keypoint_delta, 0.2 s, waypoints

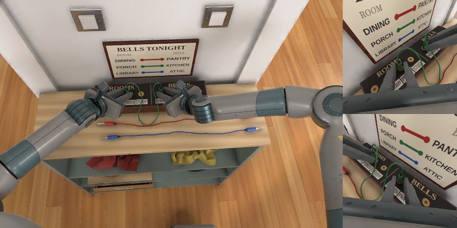R 7 887 513, -48 65 59, 77 0 63, 24. L -134 881 503, 39 65 65, 86 -1 -51, 24. Base. Camera 957, 4 90 43, 100 -4 0

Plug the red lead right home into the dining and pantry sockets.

R518483487500500498499500499 L491484484499500501499500501 B500500500
